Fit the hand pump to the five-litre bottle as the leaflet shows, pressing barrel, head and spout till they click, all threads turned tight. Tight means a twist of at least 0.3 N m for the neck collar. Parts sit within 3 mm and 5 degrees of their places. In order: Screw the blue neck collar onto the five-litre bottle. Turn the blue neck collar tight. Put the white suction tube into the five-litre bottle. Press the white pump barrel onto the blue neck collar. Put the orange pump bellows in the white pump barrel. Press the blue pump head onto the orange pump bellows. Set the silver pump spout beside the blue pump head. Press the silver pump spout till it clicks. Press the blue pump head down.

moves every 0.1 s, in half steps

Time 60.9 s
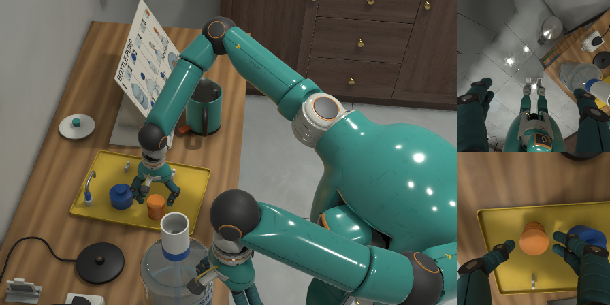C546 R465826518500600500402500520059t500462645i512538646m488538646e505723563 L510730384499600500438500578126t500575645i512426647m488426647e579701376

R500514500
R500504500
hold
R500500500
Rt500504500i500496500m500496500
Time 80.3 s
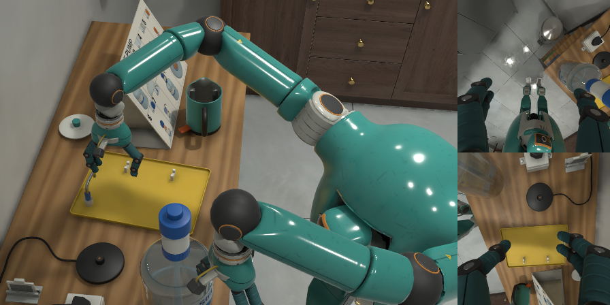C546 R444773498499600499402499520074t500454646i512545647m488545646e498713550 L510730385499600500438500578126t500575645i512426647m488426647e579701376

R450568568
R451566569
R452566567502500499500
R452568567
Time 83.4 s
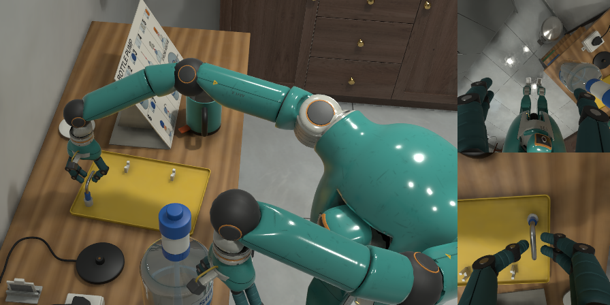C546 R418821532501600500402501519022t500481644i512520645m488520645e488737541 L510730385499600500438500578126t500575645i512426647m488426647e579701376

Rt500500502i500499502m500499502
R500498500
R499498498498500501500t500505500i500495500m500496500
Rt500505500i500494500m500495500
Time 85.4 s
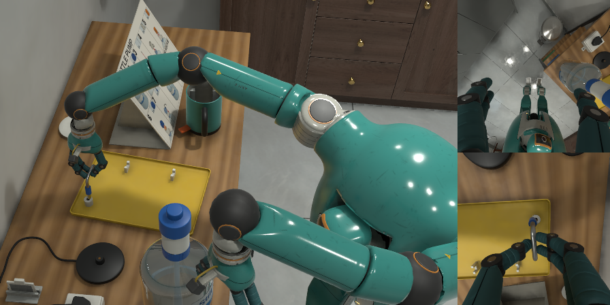C546 R420813530500600499402500519003t500490645i512510647m488511646e491729545 L510730385499600500438500578126t500575645i512426647m488426647e579701376

R552422447500496500500
R556426445
R557430444501496497500
R558430441501496497500
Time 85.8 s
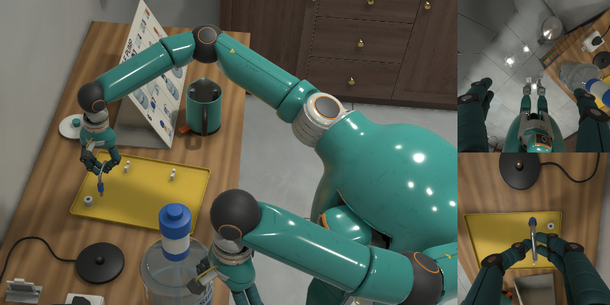C546 R433795517500600499401500516003t500490645i512510647m488511646e498720553 L510730385499600500438500578126t500575645i512426647m488426647e579701376

R557430440499496498500
R558430441499496498500
R559430443501496497500
R558432441501496497500
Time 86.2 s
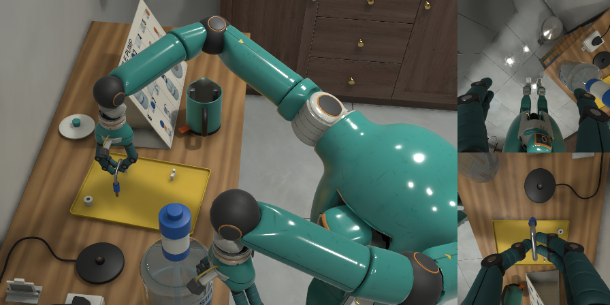C546 R446779504500600499401500513003t500490645i512510647m488511646e501716556 L510730385499600500438500578126t500575645i512426647m488426647e579701376

R558432441499496498500
R558432441500494500500e503476486
R560430440e501472478
R560430440501496497500
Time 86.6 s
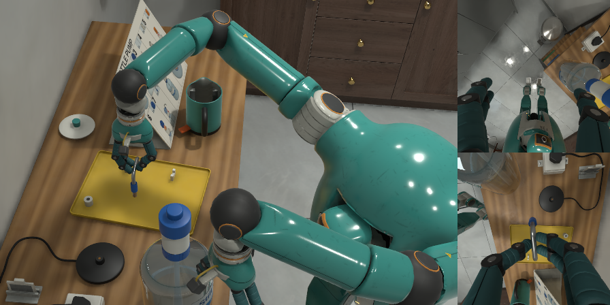C546 R459763491499600499400499510003t500490645i512510647m488511646e502711553 L510730385499600500438500579126t500575645i512426647m488426647e579701377

R558436441501496497500
R557428440500496500500
R558430441500496500500
R559434443499496498500
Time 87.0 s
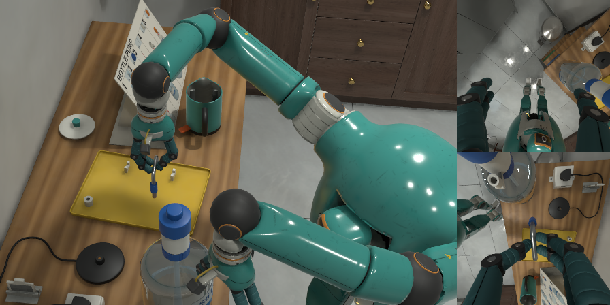C546 R471750480499600500400499507003t500490645i512510647m488511646e500705546 L510730385499600500438500578126t500575645i512426647m488426647e579701376

R554440446501496497500e499464456
R546448453501496497500e500466458
R537462461e501472471
R527480472500498500500
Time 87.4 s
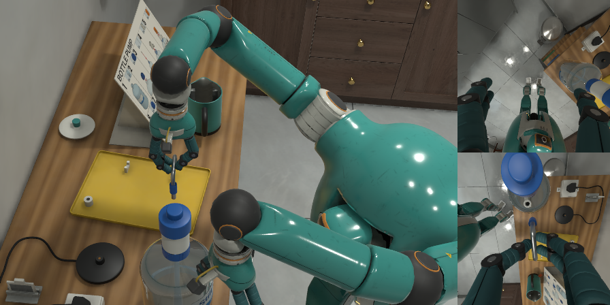C546 R483737468500600500400500504003t500490645i512510647m488511646e500698538 L510730384499600500438500578126t500575645i512426647m488426647e579701377

R514492485
R504502495
R500504500
hold
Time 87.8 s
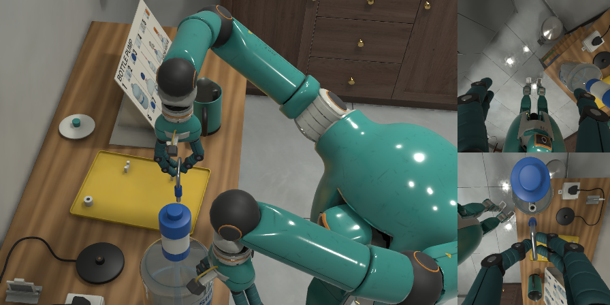C546 R485736466500600500400500504003t500490645i512510647m488511646e500697536 L510730385499600500438500578126t500575645i512426647m488426647e579701377

hold
R501508490500502500500
R501514478
R501518474500502500500
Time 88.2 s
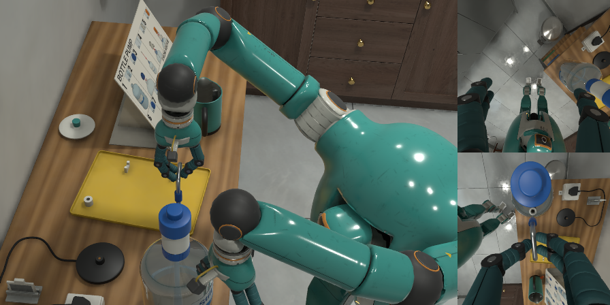C546 R485738463500600500400500505003t500490645i512510647m488511646e500697535 L510730385499600500438500578126t500575645i512426647m488426647e579701377

R502518476500504500500
R500524484
R500528493499502503500
R502528499499504503500
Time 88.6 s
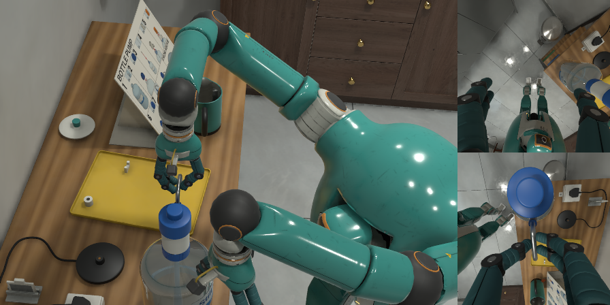C546 R485744460499600500400499507003t500490645i512510647m488511646e498698532 L510730384499600500438500578126t500575645i512426647m488426647e579701377

R500522500
R500514500
hold
R500500500
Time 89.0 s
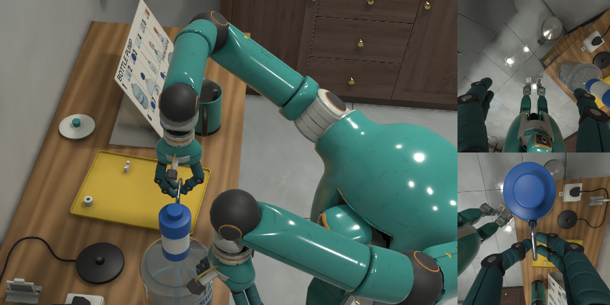C546 R485746460499600500400499508003t500490645i512510647m488511646e498699533 L510730384499600500438500578126t500575645i512426647m488426647e579701377

hold
Rt500511495i500491496m500492497
Rt500504499i500497499m500497499
R500502500t500499500i500501500m500501500
Rt500498500i500502500m500502500
R500498500t500497500i500503500m500503500
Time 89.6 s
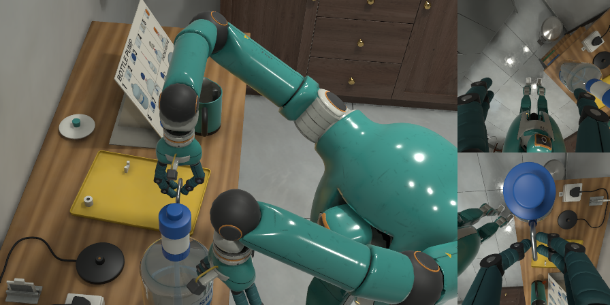C546 R485746460499600500400499508008t500487646i512512647m488513647e498699533 L510730384499600500438500578126t500575645i512426647m488426647e579701377

R500478500500496500500t500496500i500504500m500504500
R500460500500490500500t500488500i500512500m500512500
R499462498501480502500t500481500i500519500m500519500
R500472496499470503500t500475500i500525500m500525500e505486492
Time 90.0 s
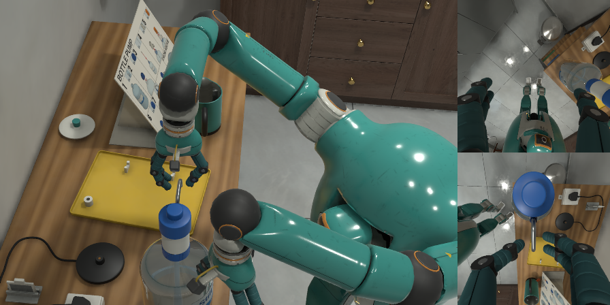C546 R485740460498600500400498500029t500477646i512522647m488523647e498697532 L510730385499600500438500578126t500575645i512426647m488426647e579701377

R500480496499464503500t500481500
R500484496501462502500
R500484493499464503500
R500490493498464501500
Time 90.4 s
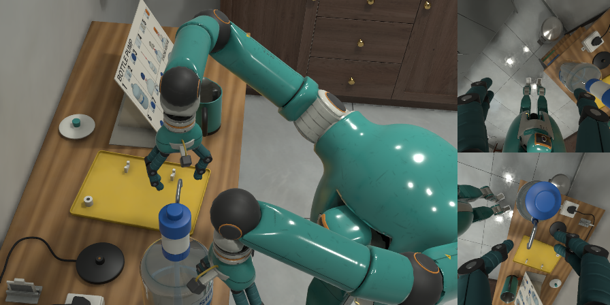C546 R485736458497600499405496469065t500458646i512540647m488541647e499696531 L510730385499600500438500578126t500575645i512426647m488426647e579701376

R499492491500464500500
R500492488499464503500i500501500
R499494487499464503500
R499496487499462503500
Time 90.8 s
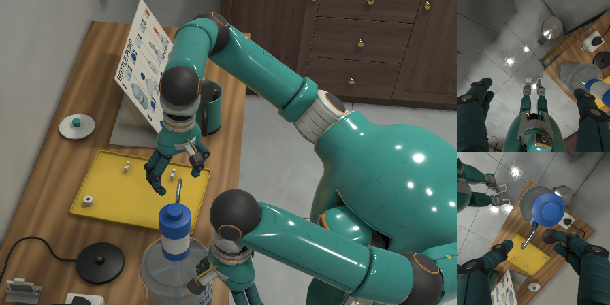C546 R485734456496600497418495443066t500458646i512541647m488541647e498697529 L510730384499600500438500578126t500575645i512426647m488426647e579701376

R499496487498464501500
R499496487498464501500
R499500487499464503500e499498491
R498502485499464503500e499498491
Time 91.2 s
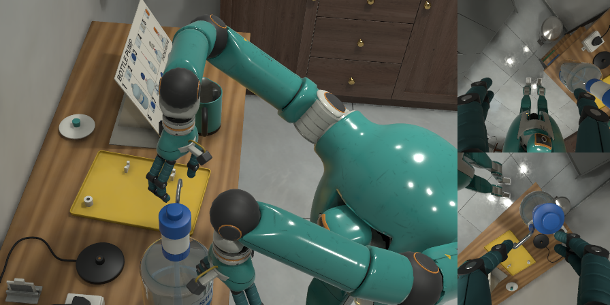C546 R484734453496600496437494423066t500458646i512541647m488541647e497697526 L510730385499600500438500578126t500575645i512426647m488426647e579701376

R498500485498464501500e497502490
R499502487498464501500e496504493
R499500487498464501500
R499500487498464501500
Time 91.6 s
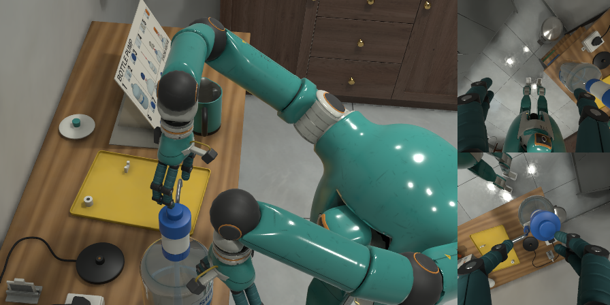C546 R484734449497600493461493408066t500458646i512541647m488541647e497697524 L510730385499600500438500578126t500575645i512426647m488426647e579701376

R499506487498464501500
R499508487498464501500
R500510488498468501500
R499512491498472501500
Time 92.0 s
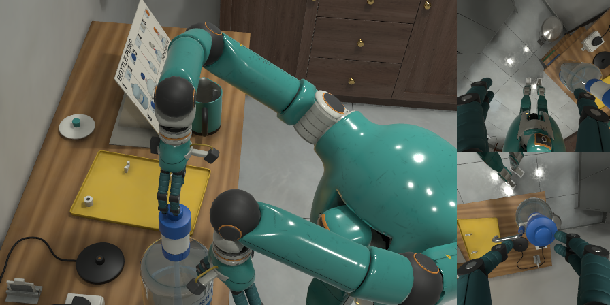C546 R484736447499600492486492401066t500458646i512541647m488541647e495699523 L510730384499600500438500578126t500575645i512426647m488426647e579701376

R499514494497478499500
R501516497499484498500
R500514500500490500500
R500508500
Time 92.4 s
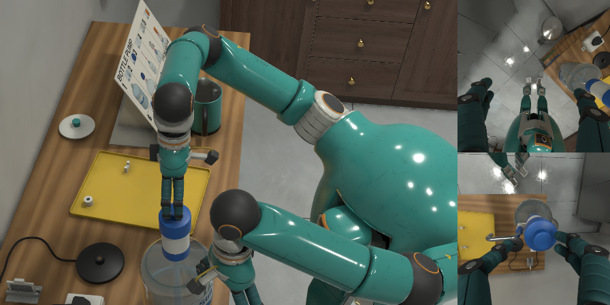C546 R484739446500600491497491400066t500458646i512541647m488541647e494701523 L510730385499600500438500578126t500575645i512426647m488426647e579701376

R500504500
hold
hold
R497510499500504500500
R499518498
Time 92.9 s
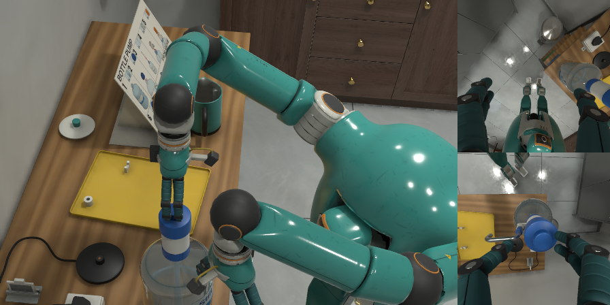C546 R484740446500600491495491401066t500458646i512541647m488541647e494702523 L510730385499600500438500578126t500575645i512426647m488426647e579701376

R499520498500502500500
R500518500
R500522500
R499528498
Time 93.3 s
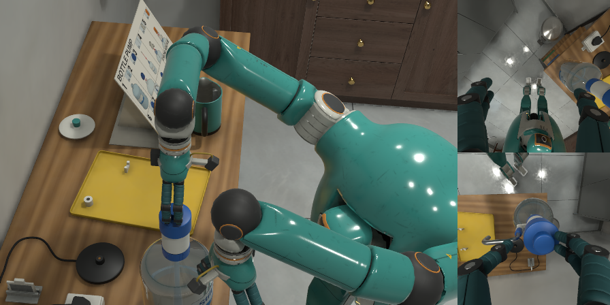C546 R484742446499600491494491401067t500457645i512541647m488541647e493702523 L510730385499600500438500578126t500575645i512426647m488426647e579701376

R496532498
R497536499
R497536499497502499500i500501500e497508511
R496536498t500502501e498506508
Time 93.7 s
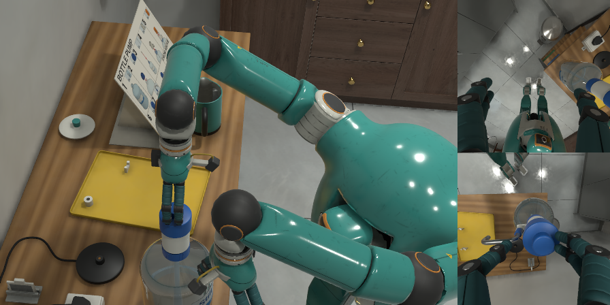C546 R484743446499600491495491401068t500456645i512541646m488542646e494702523 L511731385499600500438500578126t500575645i512426647m488426647e579701376

R496532498502500499500
R497528495505500497500
R498522497508502498500t500503501
R497518499508502498500
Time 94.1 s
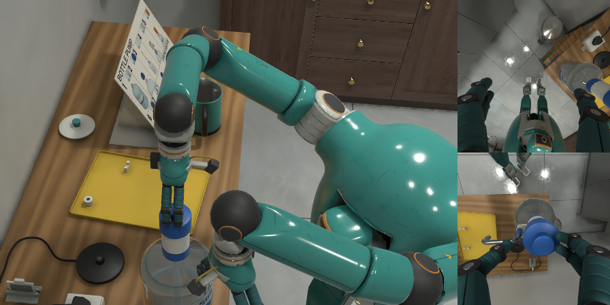C546 R484743445499600495494495400068t500457645i512542646m488542646e493701520 L510731385500600500438500578126t500575645i512426647m488426647e579702376

R497514499t500502501i500500501m500499501
R498510501503500501500t500502501
R498500501
R498492501i500499501m500498501
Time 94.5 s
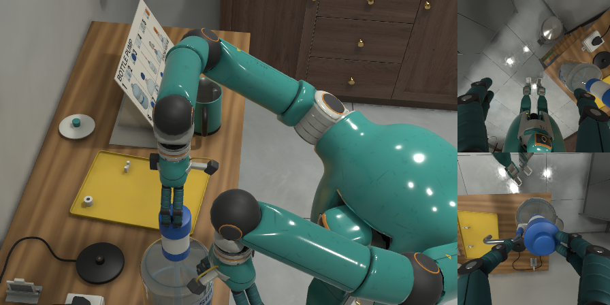C546 R484742445499600497494497400067t500459646i512543646m488543647e493701519 L510730385499600500438500578126t500575645i512426647m488426647e579701376

R500490500t500499500
Rm500499500
hold
Rm500500499
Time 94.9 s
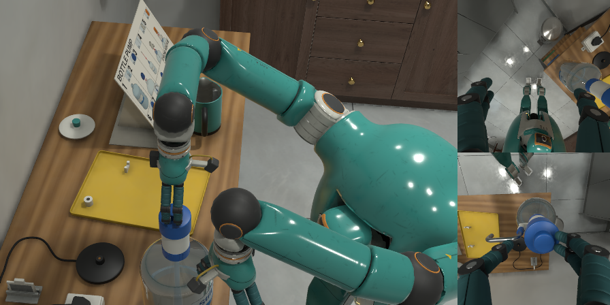C546 R484741446499600497494497400066t500458646i512542647m488541647e494701519 L510730385499600500438500578126t500575645i512426647m488426647e579701376

hold
hold
hold
R497504499
hold
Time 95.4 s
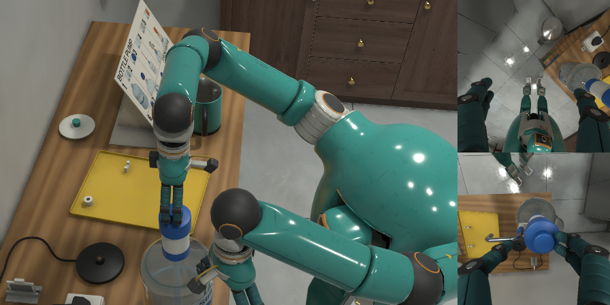C546 R484741445499600497494497400066t500458646i512542647m488541646e494701519 L510730385499600500438500578126t500575645i512426647m488426647e579701376

hold
hold
R501474502
R505448504502500499500
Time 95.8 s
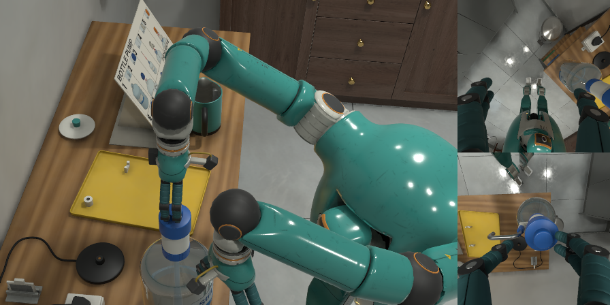C546 R484737446499600498494498400066t500458646i512542647m488541646e494700519 L510730385499600500438500578126t500575645i512426647m488426647e579701376

R521436515
R539442530502500499500
R551458542503500501500e518480534
R553478545e518484541
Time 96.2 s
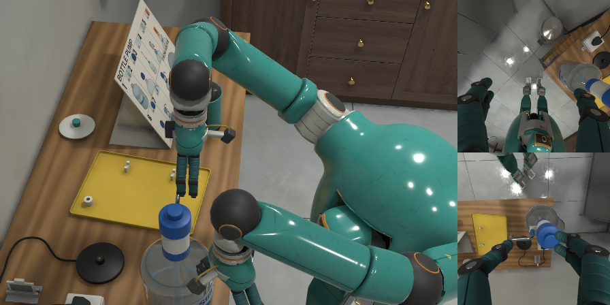C546 R491727451499600499494499400066t500458646i512542647m488541646e497695522 L510730384499600500438500578126t500575645i512426647m488426647e579701376

R545490540503500498500
R535496530
R519498516
hold
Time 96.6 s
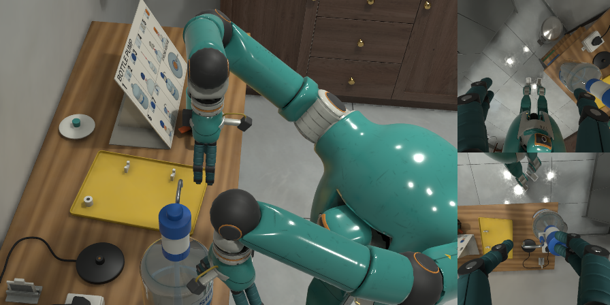C546 R499725458500600500494500400066t500458646i512542647m488541646e499695528 L510730385499600500438500578126t500575645i512426647m488426647e579701376

hold
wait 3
R502500499
hold
hold
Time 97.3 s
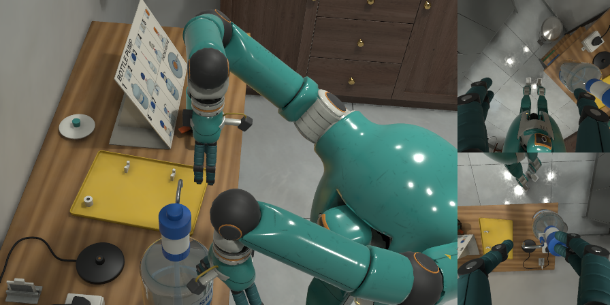C546 R499725458500600500494500400066t500458646i512542647m488541646e499694528 L510730385499600500438500578126t500575645i512426647m488426647e579701376

hold
hold
hold
hold
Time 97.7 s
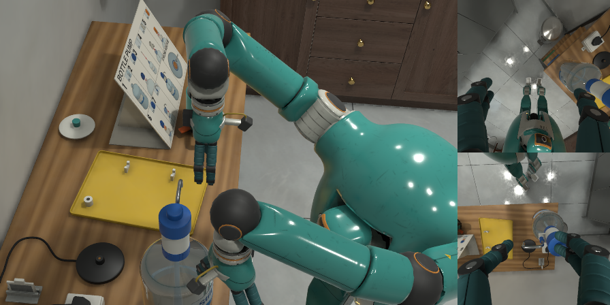C546 R499725458500600500494500400066t500458646i512542647m488541646e499694528 L510730385499600500438500578126t500575645i512426647m488426647e579701376

hold
hold
hold
hold
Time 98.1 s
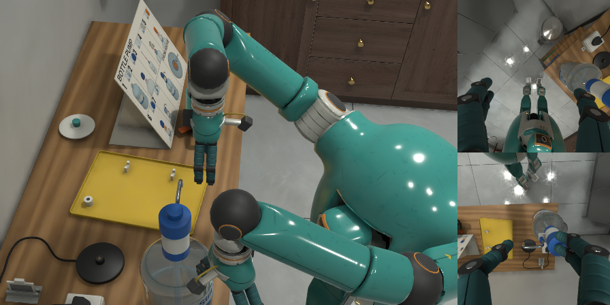C546 R499725458500600500494500400066t500458646i512542647m488541646e499694528 L510730385499600500438500578126t500575645i512426647m488426647e579701376

done
